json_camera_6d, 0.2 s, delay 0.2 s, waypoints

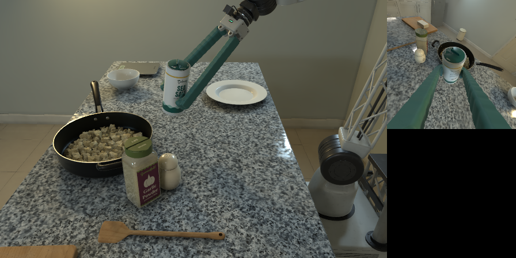R -58 -116 1056, -67 74 10, -54 -57 61, 75. Camera 608, 0 -86 -51
{"arm": {"position": [-0.058, -0.116, 1.056], "rotation": [-0.512, -0.353, -0.783, -0.543, -0.573, 0.614], "gripper": 0.075}}

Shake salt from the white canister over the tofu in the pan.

{"arm": {"position": [-0.057, -0.116, 1.057], "rotation": [-0.518, -0.353, -0.779, -0.541, -0.571, 0.618], "gripper": 0.060}}
